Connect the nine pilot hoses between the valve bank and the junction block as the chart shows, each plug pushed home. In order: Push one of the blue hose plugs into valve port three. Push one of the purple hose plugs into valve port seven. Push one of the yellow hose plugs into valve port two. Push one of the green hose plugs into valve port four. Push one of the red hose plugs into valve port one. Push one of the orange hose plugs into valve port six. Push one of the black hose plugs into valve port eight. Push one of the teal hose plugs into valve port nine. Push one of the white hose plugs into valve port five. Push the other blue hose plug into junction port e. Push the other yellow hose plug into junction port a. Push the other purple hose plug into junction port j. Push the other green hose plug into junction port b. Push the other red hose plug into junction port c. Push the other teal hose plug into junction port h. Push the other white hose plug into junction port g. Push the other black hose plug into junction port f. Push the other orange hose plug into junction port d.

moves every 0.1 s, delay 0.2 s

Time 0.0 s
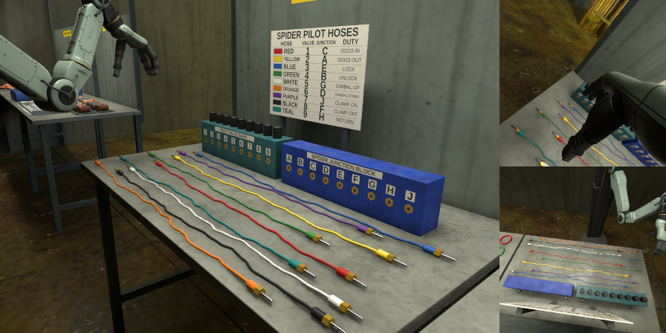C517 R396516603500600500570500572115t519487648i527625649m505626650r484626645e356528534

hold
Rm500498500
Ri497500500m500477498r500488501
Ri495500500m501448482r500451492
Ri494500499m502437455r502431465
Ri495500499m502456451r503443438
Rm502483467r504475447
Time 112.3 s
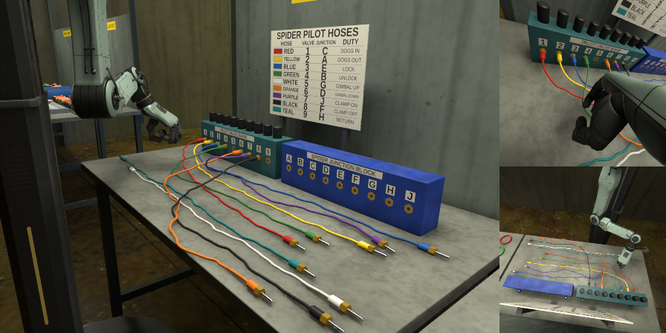C517 R416581596485598515599513510011t522535629i523578630m508553589r487548580e402527494

R450503520500481499500
R450503521501482498500
R450504521501482498500
R452509518501481498500
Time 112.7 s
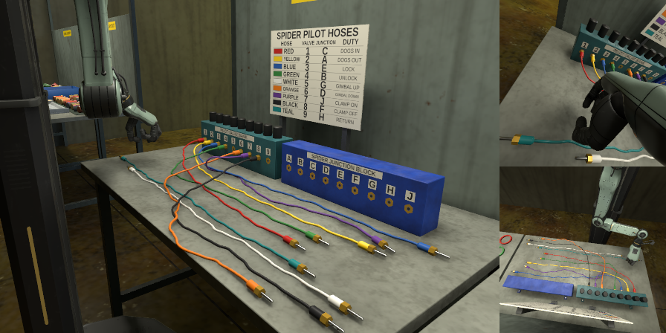C517 R391582605486598511592508539011t522535629i523578630m508553589r487548580e402528501

R457514514501482498500
R471520508500486499500
R486522503500490500500
R496515500500494500500
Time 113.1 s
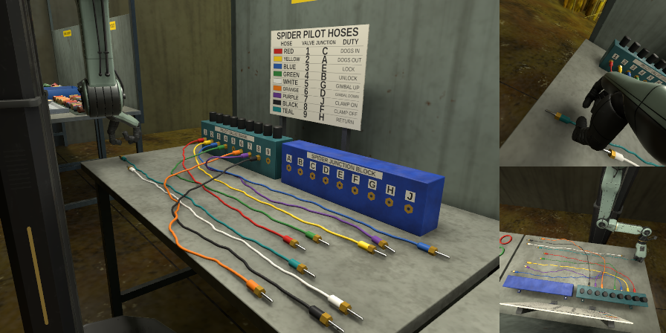C517 R377588611488599508581505558011t522535629i523578630m508553589r487548580e400528508

hold
hold
R499500500
hold
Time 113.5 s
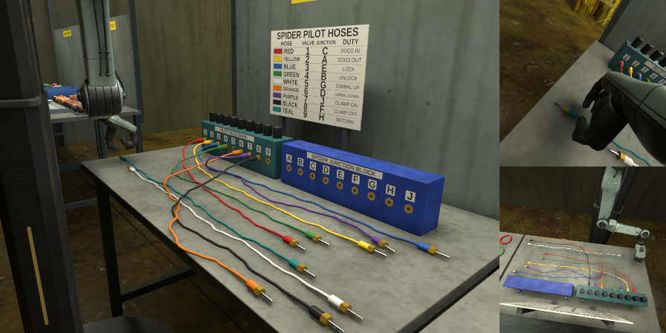C517 R376592610488599508578505562011t522535629i523578630m508553589r487548580e400528507

hold
R499507505500501500500
R498514510500502500500
R498518510
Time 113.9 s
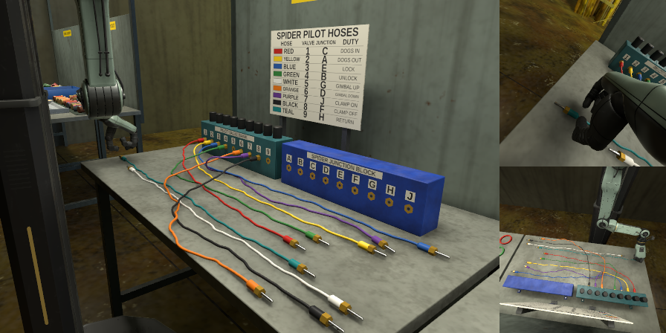C517 R376593611488599508579505562011t522535629i523578630m508553589r487548580e400528508

R499520508500501500500
R500518503
R500513500t500501500i500498500
R500506500t500504500i500495500
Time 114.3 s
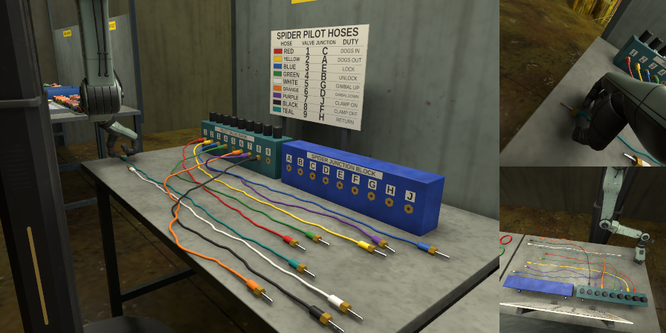C517 R375601615488599507580505560011t522535629i523578630m508553589r487548580e398527513

R500502500
R500500500500501500500t500503500i501495500
Rt500502500i501495500
Rt500499499i500498499r500500499
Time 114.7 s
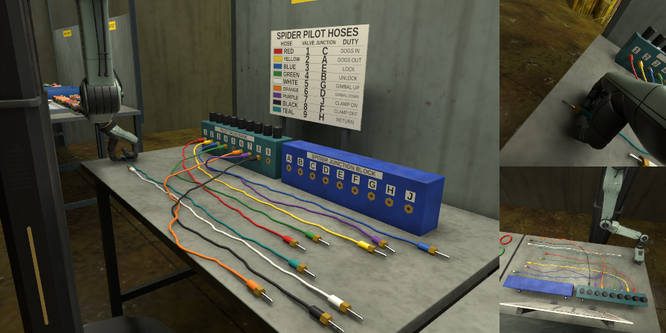C517 R375603615488599508580505560005t522539629i524573631m508553589r487548580e397527513

Rt501503497i501496497m500500497r500500497
Rt501507496i501493496m500500496r500500496
Rm500500496r500500496
Rt501509497i501492497m500500496r500500496
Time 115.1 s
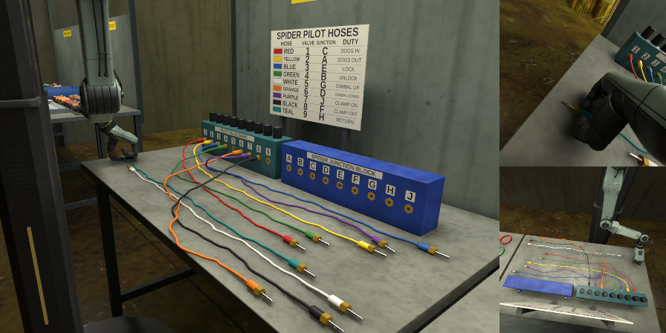C517 R375603615488599508580505559004t522539628i524571630m508553586r487548577e397527513

Rm500500496r500500497
Rm500500496r500500497
R500499500i501492497m500500496r500501497
R500498500t501507498i501494498m500500496r500501497
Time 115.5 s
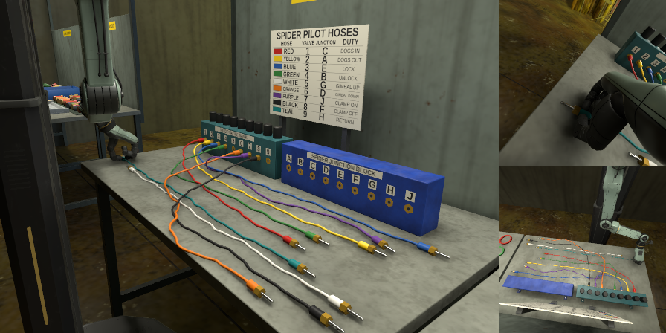C517 R375603615488599508580505559002t522540628i524570630m508553581r487548573e397527513

R500494500
R500489500t501509497i502492496m500501498r500501498
R500482500t501509496i502490495
R500478500
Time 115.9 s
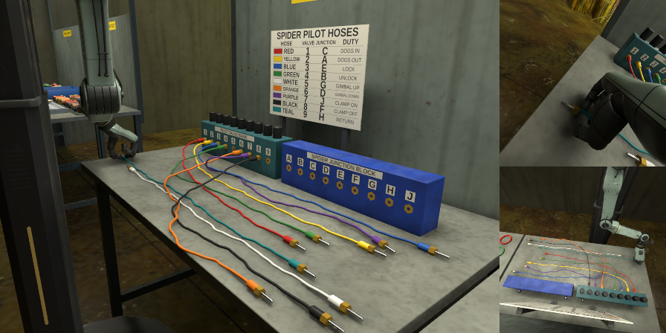C517 R375600615488599508580505559002t523541628i524570631m508553577r487550569e398527512

R500485500500499500500t501509496m500500499r500502499
hold
R500500500
hold
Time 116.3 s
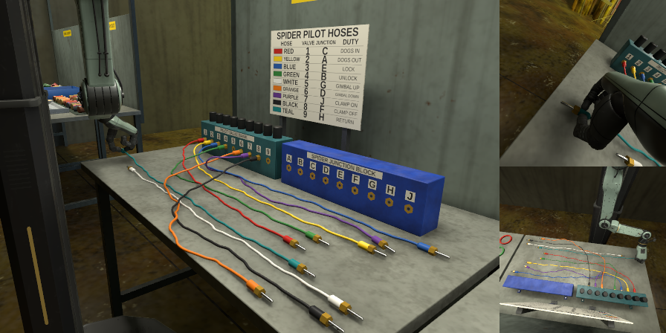C517 R375594615488599508580505560002t523541628i524570631m508554576r487552568e398527511

R500497500500501500500
R502487499500503501500
R507476497500506502500
R522477490500511502500
R537484483499515502500
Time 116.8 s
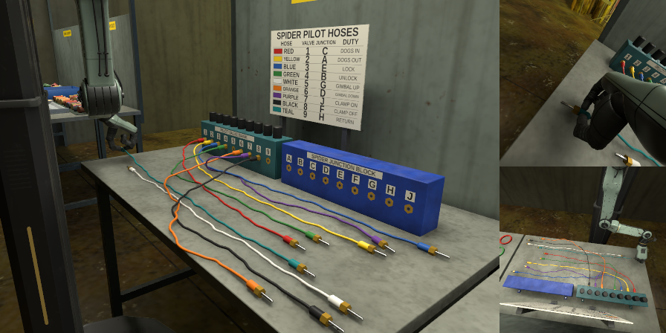C517 R376590614487599508582506557002t523541628i524570631m508554576r487552568e398527511

R544491477498517503500
R546496473498517503500
R545499472498517502500
R544499472498516502500
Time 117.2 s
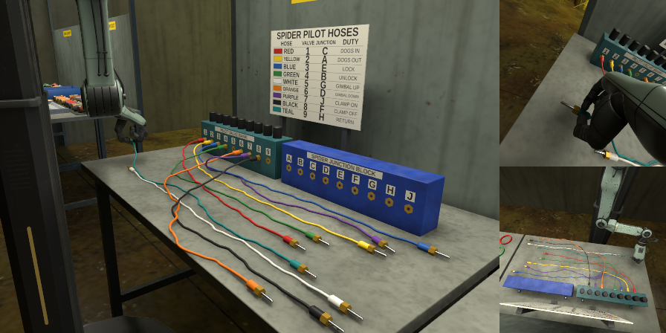C517 R391583606484598510592511538002t523541628i524570631m508554576r487552568e402528502

R546499473498516502500
R547499474499516501500
R546499474499516501500
R546499473499517502500
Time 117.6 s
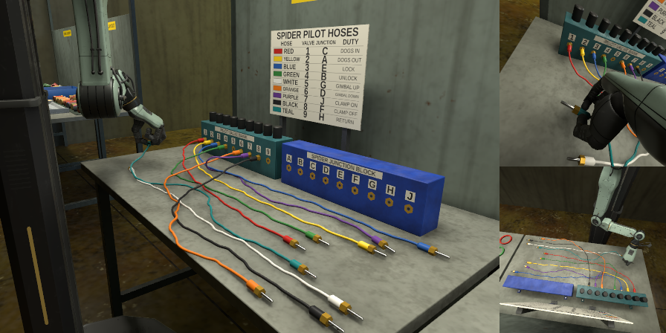C517 R411583594483598512598516514002t523541628i524570631m508554576r487552568e402527492

R545499472498517502500
R544499471498517502500
R544499474498517502500
R545499476497517502500
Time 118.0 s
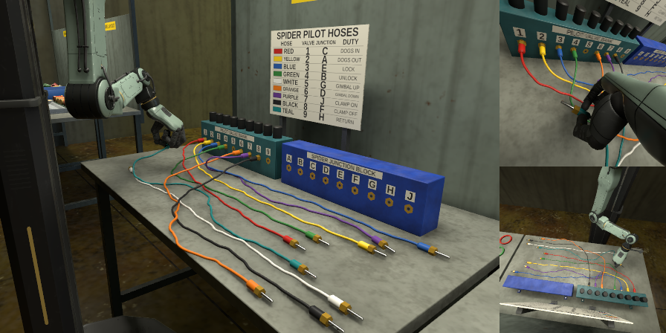C517 R433582580481597516597521486002t523541628i524570631m508554576r487552568e398526487

R544499476497516503500
R543499475497516503500
R543499473497516503500
R543499472498516503500
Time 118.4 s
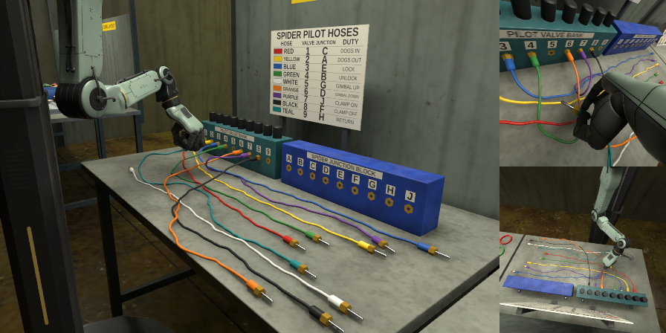C517 R449582571479596517590526465002t523541628i524570631m508554576r487552568e394526492

R545499473500516502500
R546499474502515500500
R546499474503515499500
R545499473503516499500
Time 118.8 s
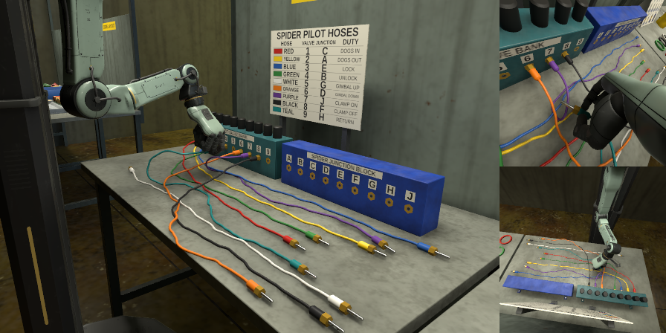C517 R471581557479595524576531443002t523541628i524570631m508554576r487552568e395527499

R544503474503516498500
R542510476502516498500
R533517485501513499500
R521520496500510500500
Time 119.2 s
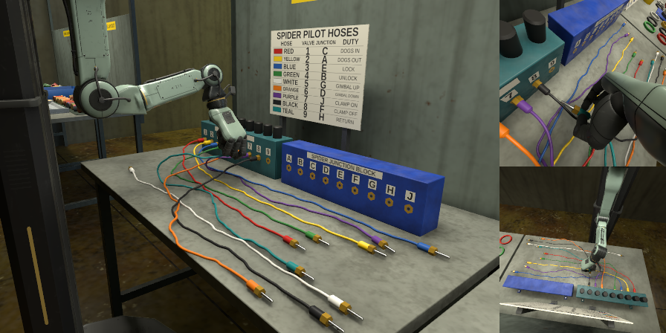C517 R488582547485593532563534430002t523541628i524570631m508554576r487552568e401528505

R510515501499506500500
R503506502499502499500
R500501501
hold
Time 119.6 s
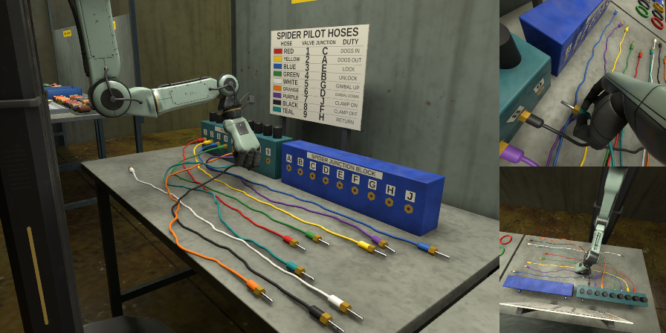C517 R496589545489593535553535423002t523541628i524570631m508554576r487552568e405527507

R501500500
R504500502500500499500
R508501506501500498500
R512502509502499498500
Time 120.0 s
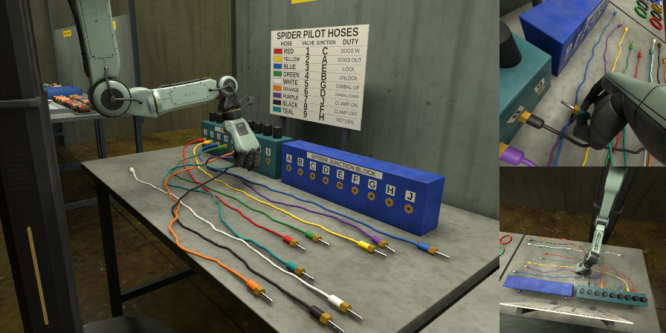C517 R496589545490593534554534423002t523541628i524570631m508554576r487552568e406527508

R514502510502499498500
R513501509501499498500
R511500508
R509500506
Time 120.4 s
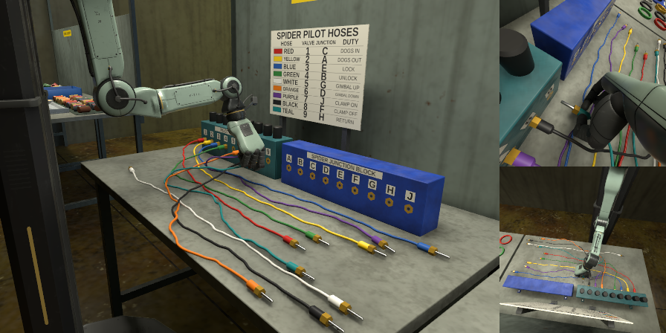C517 R502590549492593536555534424002t523541628i524570631m508554576r487552568e410527510

R507500505
R506499505
R505500504
R504500503
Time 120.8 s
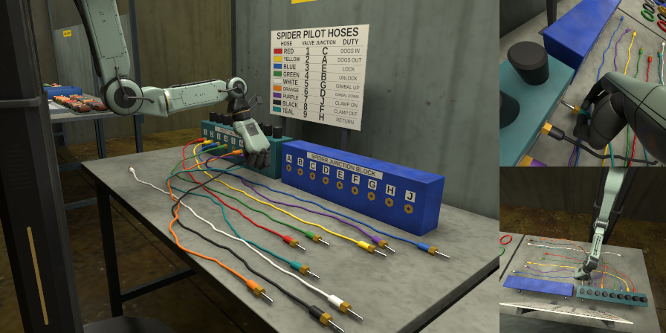C517 R505590552493593536556534424002t523541628i524570631m508554576r487552568e413527512

hold
hold
hold
R503500502t501508497i502490494
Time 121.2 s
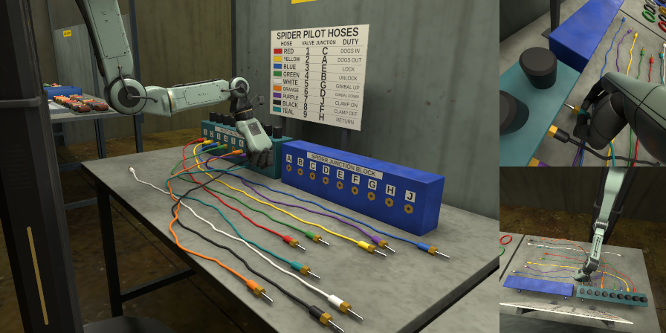C517 R507590553493593536556534424002t523541628i524570631m508554576r487552568e414527512

R506500504
R508499506t501507498
R508499507t501505498i501493496
R505500504t501502499i500498499
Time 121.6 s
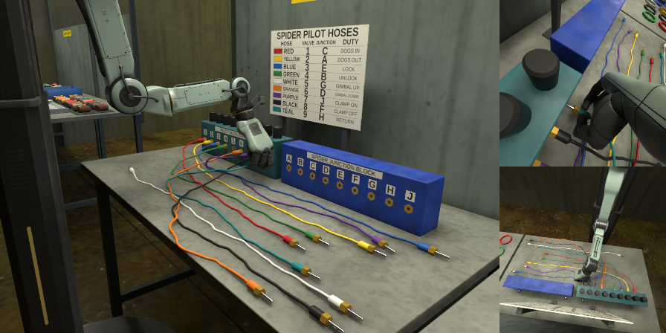C517 R508590553492593536556534424002t522540629i524570631m508554576r487552568e416526513

R501500501t501500500i500501500
R500499500t501500500
R497499498t501499500i500501500
R487499490501501499500i500501500
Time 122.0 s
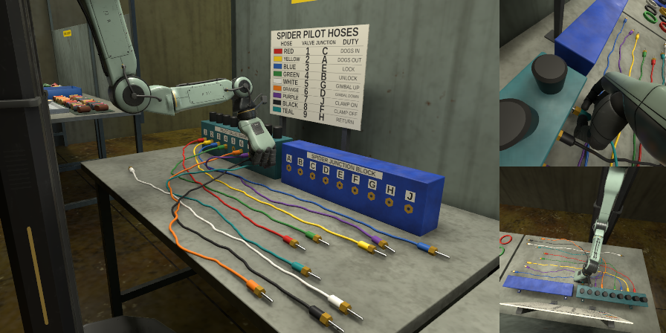C517 R509589554493593536556534424004t522540629i524571631m508554576r487552568e417526514

R478500483t500503500i500499500m499499514r500496512
R482502487501501499500t500506500i500499500
R493502496
R500502501t500504500
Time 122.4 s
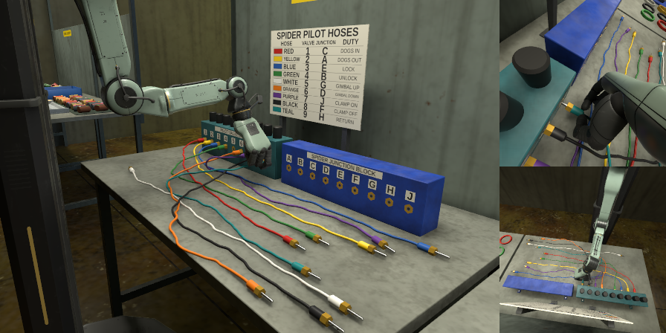C517 R502589550495592538555534424000t522542629i524571631m508552587r487548577e409527509

Rt500503500
R501500502t500503500
Rt501503500
Rt501504500
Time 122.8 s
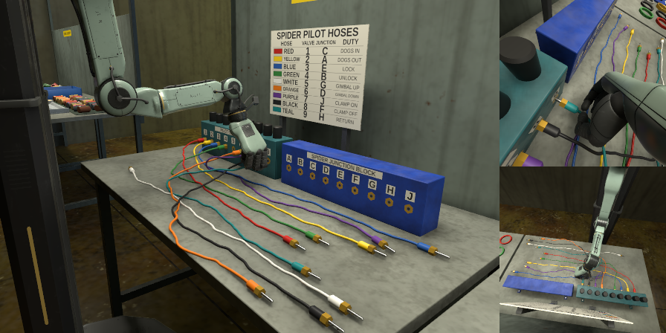C517 R502590550495592538555534424000t521546629i524571631m508553590r487548580e409527509

Rt501504500
Rt501504500
Rt501504500
Rt501505500
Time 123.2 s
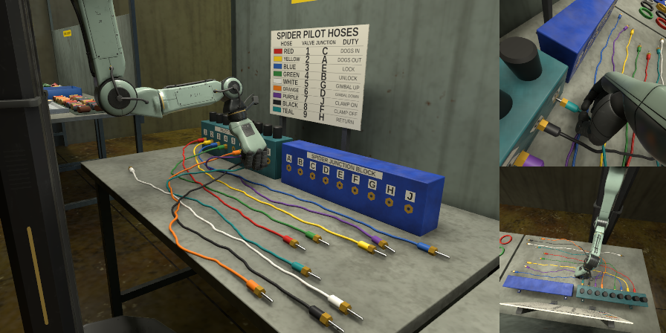C517 R502590550495592538555534424000t522549629i524571631m508553590r487548580e409527509

R501500502t501503497i500496498
R502500503t502510493i502489494m500500497r500501497
R506500505t504516489i504483491m500500496r500500496
R510500508t504519488i504482490m500500496
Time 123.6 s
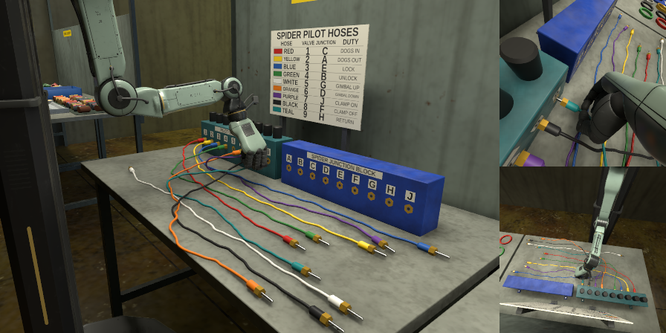C517 R502589551495593538555534424000t521550629i524570630m508553589r487548580e409527510

R513500510m500500496r500500497
R515499512m500500496r500500497
R518499513m500500496r500500497
R517499513m500500496r500501497
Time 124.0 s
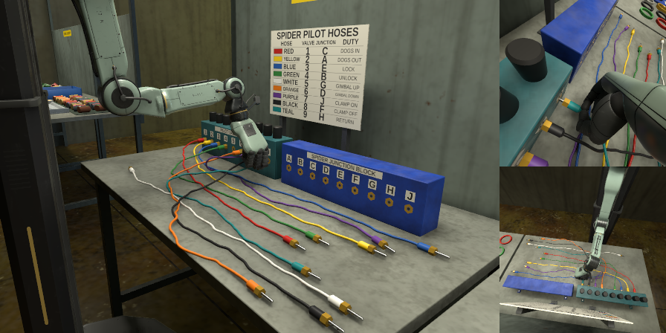C517 R504590552494593537555534424000t522551629i524569630m508553584r487548575e412527511

R514498510m500500496r500501497
Rm500500497r500501497
Rm500501497r500501497
hold
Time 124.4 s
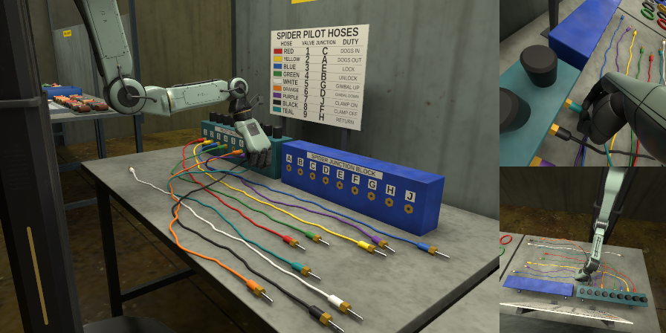C517 R506590554494593537554534423000t519551629i524569630m508553578r487549571e415526513

Rr500501498
R510498508r500501499
R505499504t505510492i502488493m500499503r500500502
R500499500t504495498i500500498m500500507r500499506
